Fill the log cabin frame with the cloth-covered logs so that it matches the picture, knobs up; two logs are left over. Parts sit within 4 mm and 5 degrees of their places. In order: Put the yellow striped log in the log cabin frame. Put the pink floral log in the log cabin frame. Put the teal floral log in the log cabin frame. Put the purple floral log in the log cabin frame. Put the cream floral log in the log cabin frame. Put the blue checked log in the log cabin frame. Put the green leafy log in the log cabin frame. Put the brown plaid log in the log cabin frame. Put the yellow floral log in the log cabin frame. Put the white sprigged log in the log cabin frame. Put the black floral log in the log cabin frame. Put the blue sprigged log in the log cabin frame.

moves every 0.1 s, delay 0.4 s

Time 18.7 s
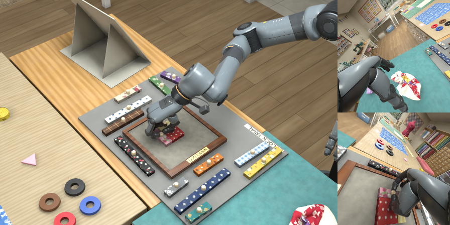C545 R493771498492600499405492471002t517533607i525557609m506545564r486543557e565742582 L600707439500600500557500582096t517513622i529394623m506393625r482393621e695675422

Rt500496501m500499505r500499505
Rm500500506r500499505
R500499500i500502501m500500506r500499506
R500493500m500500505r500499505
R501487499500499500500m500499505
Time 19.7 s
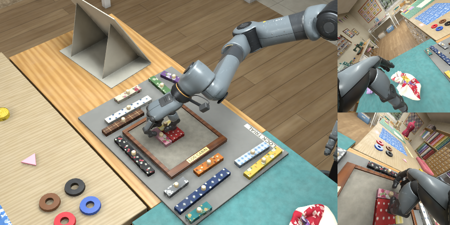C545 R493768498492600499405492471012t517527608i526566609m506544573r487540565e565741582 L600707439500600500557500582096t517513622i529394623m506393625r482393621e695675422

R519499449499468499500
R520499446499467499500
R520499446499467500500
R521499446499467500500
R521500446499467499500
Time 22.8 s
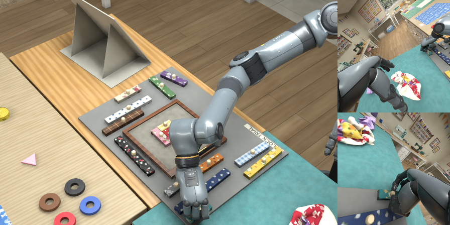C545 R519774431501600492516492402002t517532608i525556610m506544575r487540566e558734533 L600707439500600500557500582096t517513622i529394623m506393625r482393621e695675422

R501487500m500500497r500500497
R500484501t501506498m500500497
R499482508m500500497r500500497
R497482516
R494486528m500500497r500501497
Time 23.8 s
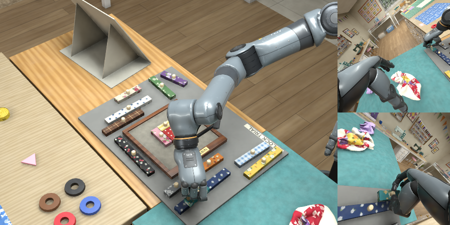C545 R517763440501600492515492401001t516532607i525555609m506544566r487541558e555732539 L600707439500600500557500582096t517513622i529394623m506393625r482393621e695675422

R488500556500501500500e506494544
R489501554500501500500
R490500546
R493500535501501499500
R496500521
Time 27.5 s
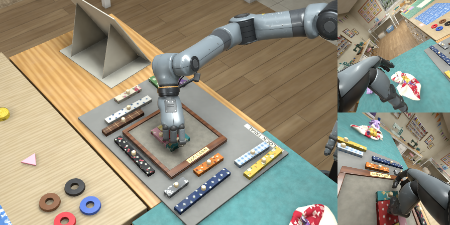C545 R505768491500600492509492401012t517526607i526566609m506544573r487541565e560732582 L600707439500600500557500582096t517513622i529394623m506393625r482393621e695674422

R498501558500518499500
R498501560501519499500
R498501560501520500500
R498501560501520500500
R498501560500519500500
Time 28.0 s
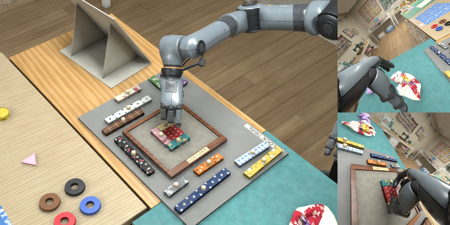C545 R504765510498600492488492401012t517526607i526566609m506544575r487541566e569730597 L600707439500600500557500582096t517513622i529394623m506393625r482393621e695675422

R498504560500519499500
R498506559501519499500
R498508549501516500500e525501512
R499508536501512500500
R499506523501508500500
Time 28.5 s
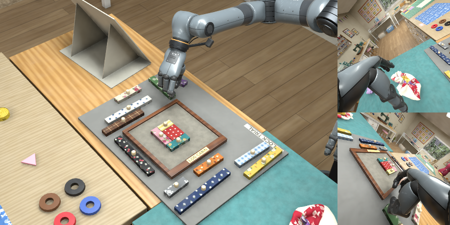C545 R502764543495600493453492412012t517526607i526566609m506544575r487541566e588733614 L600707439500600500557500582096t517513622i529394623m506393625r482393621e695675422

R499504512500504500500
hold
R500501501
hold
hold
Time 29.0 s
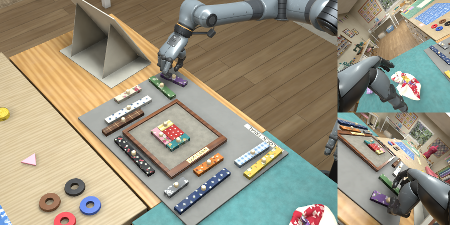C545 R501767567494600495431492428012t517526607i526566609m506544575r487541566e600735619 L600707439500600500557500582096t517513622i529394623m506393625r482393621e695675422

hold
R501505501501501499500
R501510502
R500512502
R500510500t501503500i500498500
R500507500t501505500i500496500
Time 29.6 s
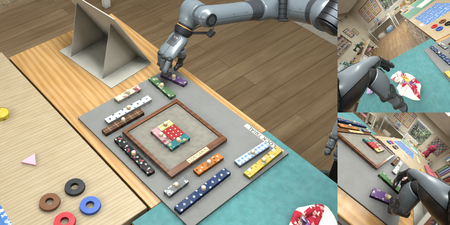C545 R501768568494600495431492428012t517526607i526566609m506544575r487541566e601735619 L600707439500600500557500582096t517513622i529394623m506393625r482393621e695675422

R500505500i499496500
Rt500503500i500496500
Ri500496500
Rt500496500i500496500
Ri500495500
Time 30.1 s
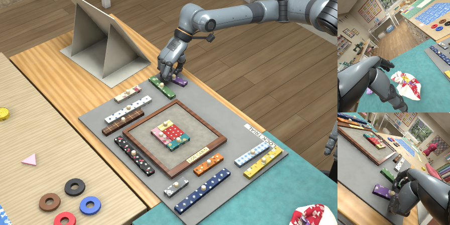C545 R501774568495600496430493429008t518530608i525563609m506544575r487541566e602736619 L600707439500600500557500582096t517513622i529394623m506393625r482393621e695675422

Ri500495500
Ri500495500
Ri500498500
R500497500t500502500i500499499m500500499
R500493500t500505499i500497498m500500497r500500498
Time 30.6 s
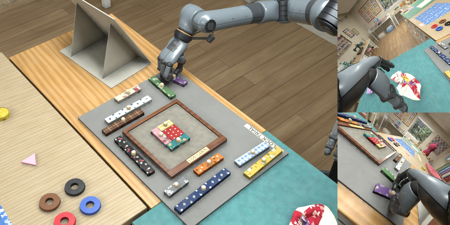C545 R501774568495600496430493429005t518529607i525558609m506544575r487541566e602737619 L600707439500600500557500582096t517513622i529394623m506393625r482393621e695675422

R500488500t501507498i500496497r500500497
R501484499t501504499m500500497
R502481493500501500500i500496499m500500497r500500497
R502482485500502500500t500502500i500497499m500500497r500500497
R503485472500504500500m500500497
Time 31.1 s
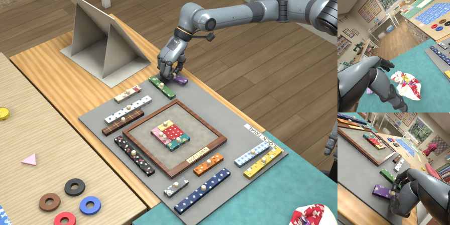C545 R501772568495600496430493429003t517529607i525554608m506544573r487541565e601736619 L600707439500600500557500582096t517513622i529394623m506393625r482393621e695675422

R504490461501506500500m500500497r500501498
R506495451501508500500i500496498
R506498445500509500500t501503499r500501499
R507500443499509500500t501504498i500495497m500500499r500501498
R507500443500509501500m500501498
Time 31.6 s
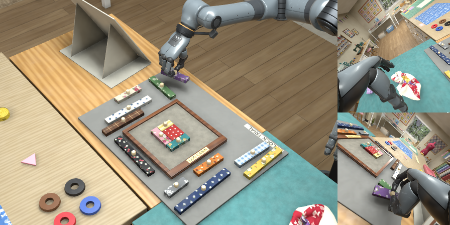C545 R502763559494600496427493432003t517530608i525554609m506544568r487541561e599734619 L600707439500600500557500582096t517513622i529394623m506393625r482393621e695675422

R507500443500510501500t501505498i499494497r500501498
R507499444499510501500t501505498m500501498r500500498
R506499454499508500500
R504499466500505500500r500500499
R503500479500503500500m500500499
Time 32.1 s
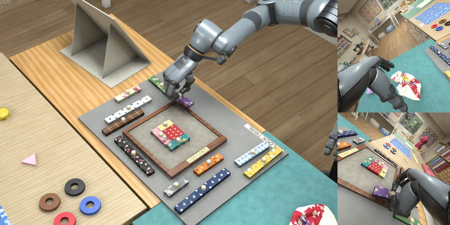C545 R506763529493600498417493445002t517530607i525554609m506545566r487542558e587735613 L600707439500600500557500582096t517513622i529394623m506393625r482393621e695675422

R502500489499502500500
R501500496i500495497
R500500499t502502499i500497498
Rm500499502r500500501
Rm500499503r500499502
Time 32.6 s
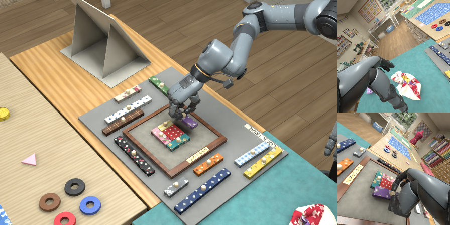C545 R509763510493600498411493455003t517530607i525554609m506545564r486543557e574734601 L600707439500600500557500582096t517513622i529394623m506393625r482393621e695675422

Rt501502499r500499503
Rm500500502
hold
hold
R500505500501502501500
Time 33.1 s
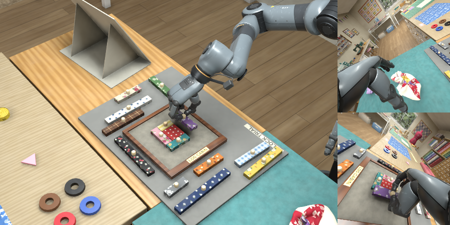C545 R509763508493600497411493456002t518530607i525554609m506544566r487542558e574734601 L600707439500600500557500582096t517513622i529394623m506393625r482393621e695675422

R500511500501504502500
R500514499
R499514499
R498511498
R497507498
R498504498
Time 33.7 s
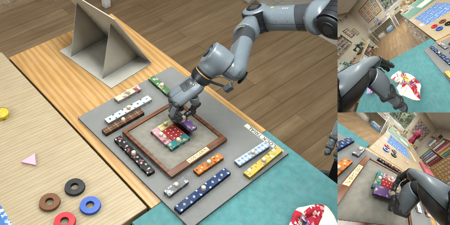C545 R509765509492600498410492458003t518530607i525554609m506544567r487542560e574735600 L600707439500600500557500582096t517513622i529394623m506393625r482393621e695675422

R499502499
R500502500
R500503500
R500502499501500500500t500501500i500499500
R500500500t500499500i500501500
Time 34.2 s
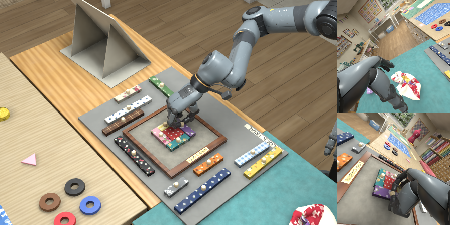C545 R508770508491600498409492459003t517530607i525554609m506544567r487542560e574737599 L600707439500600500557500582096t517513622i529394623m506393625r482393621e695675422

R500499500t500498500i500501500
Rt500498500i500502500
Rt500497500i500503500
Rt501495500i501507500m500500501r500500501
Rt500496500i501509499m500499504r500499504
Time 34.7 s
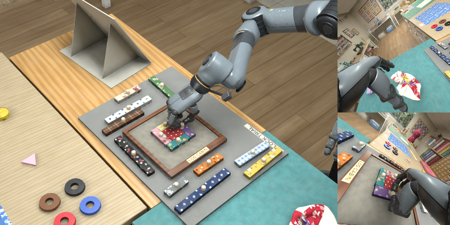C545 R508771508491600499409492458003t517530608i525555610m506544567r487542560e574737599 L600707439500600500557500582096t517513622i529394623m506393625r482393621e695675422

Rt500499500m500500505r500499505
R500498500t500503500m500500505r500499505
R500493500m500500504
R499487501
R495484505r500500501
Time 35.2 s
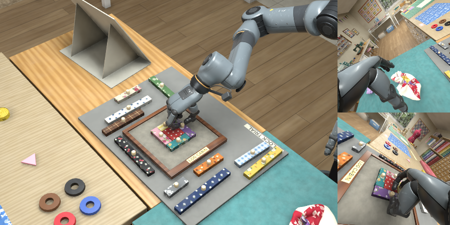C545 R508771508491600499409492458012t517524607i525562609m506544569r487541561e574737599 L600707439500600500557500582096t517513622i529394623m506393625r482393621e695675422

R489486511500501500500e498492503
R480492519499502499500e501493505
R471497527499503499500e503496506
R464500534500503500500e503497505
R460500538500503500500e501496504
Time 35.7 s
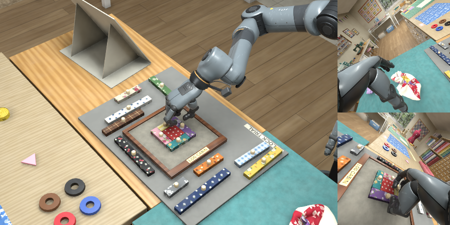C545 R507766508491600499409492458011t518527607i526566609m506544574r487540566e573736599 L600707439500600500557500582096t517513622i529394623m506393625r482393621e695675422

R458500540499504500500e499495502
R458500540499504500500
R458502539500503500500
R460505537500503500500
R467507531500503501500
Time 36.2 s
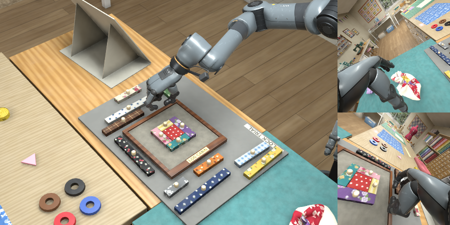C545 R490764524492600499407493463011t518527607i526566609m506544575r487540567e574733602 L600707439500600500557500582096t517513622i529394623m506393625r482393621e695675422

R475507524500503501500
R484505515
R492502508
R497500503
hold
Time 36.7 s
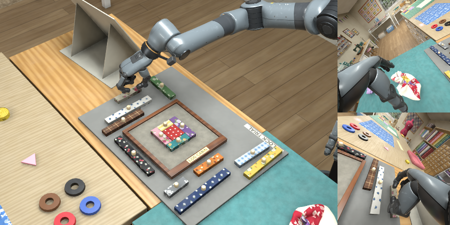C545 R468766544493600499405493469011t518527607i526566609m506544575r487540567e570730599 L600707439500600500557500582096t517513622i529394623m506393625r482393621e695674422

hold
hold
hold
R501506501500501500500
R501512501
R500513501
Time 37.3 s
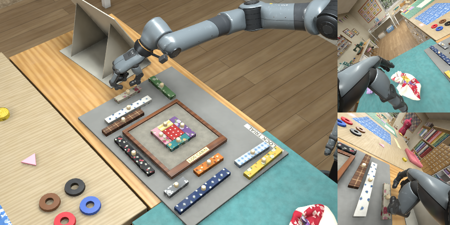C545 R463768549492600499405492470011t518527607i526566609m506544575r487540567e569730598 L600707439500600500557500582096t517513622i529394623m506393625r482393621e695674422

R500511500t500502500i500498500
R500508500t500504500i500496500
R500505500i500496500
Rt500503500i500495500
Ri500496500
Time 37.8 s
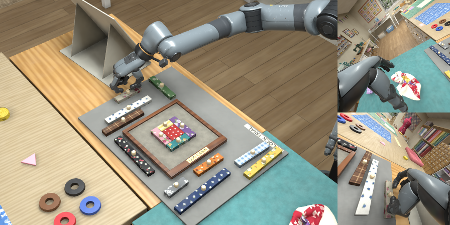C545 R463772549493600499405493471011t518527607i526566609m506544575r487540567e570731597 L600707439500600500557500582096t517513622i529394623m506393625r482393621e695674422

Rt500502500i500496500
Rt500502500i500495500
Rt500498500i500500501
Rt500501499i500499499
Rt501504498i500497497m500500497r500500497
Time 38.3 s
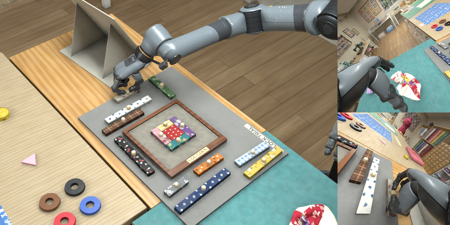C545 R463774549492600499405492471003t518532608i525559609m506544575r487540567e570732597 L600707439500600500557500582096t517513622i529394623m506393625r482393621e695674422

R500497500t501505498i500495497e500496502
R500492500m500500497r500500497
R501487500t500505498i499495498m500500497r500500497
R501484500m500500497r500500497
R504482495t501506498m500500497r500500497
R509481488500501500500m500500497r500500497
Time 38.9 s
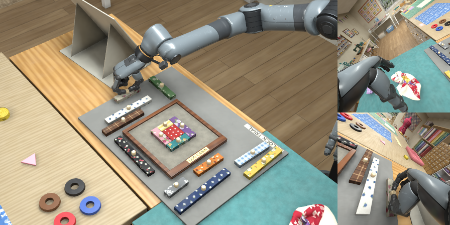C545 R463773549492600499405492471001t518533607i525557608m506544572r487540564e570732597 L600707439500600500557500582096t517513622i529394623m506393625r482393621e695674422

R516485480i500495498m500500497
R523489471500502500500m500500497r500501498
R528495464500503500500
R531499460m500501498r500501498
R532500458500502499500e497503495
